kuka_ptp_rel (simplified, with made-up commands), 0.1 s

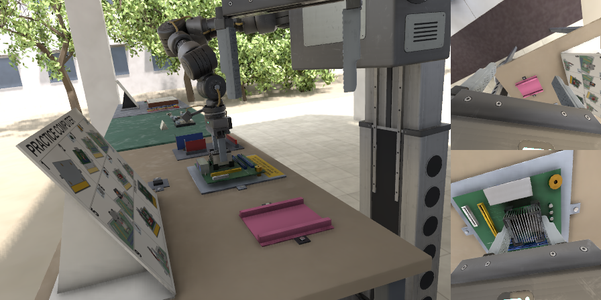R joints 85 36 -116 128 -69 -20 7, 362 -240 56, -2 0 -100, -14 -99 0, 57. L joints 127 44 -127 104 -75 23 8, 510 371 304, 0 0 -100, 69 -73 0, 110. Torso joints 781. Base. Camera 704 663 334, -36 -90 -26, -91 40 -11

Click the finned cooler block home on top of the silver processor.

R: PTP_REL {A1 -0.15, A2 -0.06, A3 -0.07, A4 0.22, A5 -0.03, A6 -0.30, A7 0.27}
R: GRIP(47.4)
L: PTP_REL {A1 0.07, A2 0.11, A3 0.01, A4 0.13, A5 -0.02, A6 -0.03, A7 0.02}
